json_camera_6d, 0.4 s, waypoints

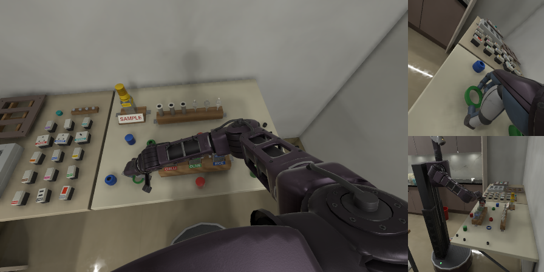R -243 157 663, 0 53 84, -99 -14 9, 24, tips 13 14 91, 13 64 92, 5 37 56, -8 34 51, -18 33 46. Base. Head -19 58. Camera 661, 0 -54 -84
{"arm": {"position": [-0.243, 0.157, 0.663], "rotation": [-0.162, 0.834, -0.528, -0.987, -0.136, 0.087], "gripper": 0.024, "thumb": [0.013, 0.014, 0.091], "index": [0.013, 0.064, 0.092], "middle": [0.005, 0.037, 0.056], "ring": [-0.008, 0.034, 0.051], "little": [-0.018, 0.033, 0.046]}, "base": [0.000, 0.000, 0.000], "head": [-0.325, 1.004]}

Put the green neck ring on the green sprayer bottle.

{"arm": {"position": [-0.228, 0.113, 0.603], "rotation": [0.018, 0.845, -0.534, -1.000, 0.014, -0.011], "gripper": 0.009, "thumb": [0.013, 0.017, 0.090], "index": [0.014, 0.060, 0.091], "middle": [0.005, 0.037, 0.055], "ring": [-0.009, 0.035, 0.049], "little": [-0.017, 0.033, 0.045]}, "base": [0.000, 0.001, 0.000], "head": [-0.323, 1.005]}
